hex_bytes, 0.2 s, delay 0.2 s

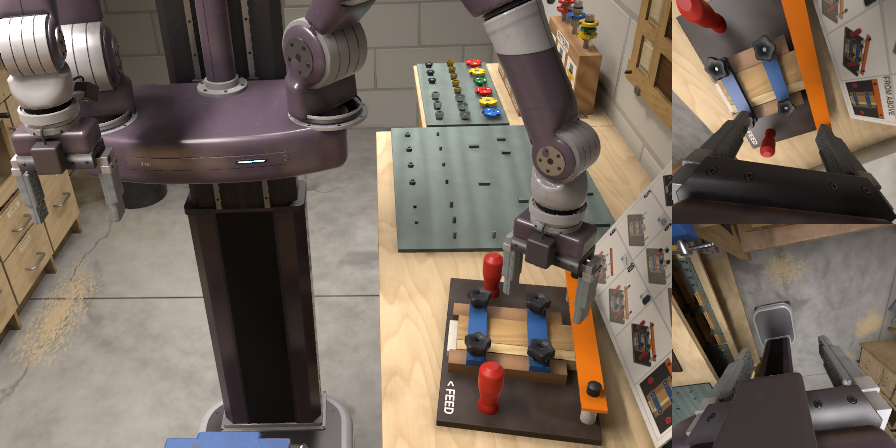R -364 468 784, 0 100 0, -100 0 1, 94. L 261 615 750, 1 100 -1, 75 -1 -66, 94. Base. Camera 1630, -2 54 84, 100 4 0

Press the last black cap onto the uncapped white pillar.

80080080080080080000087B6AF75A800800800019800800800
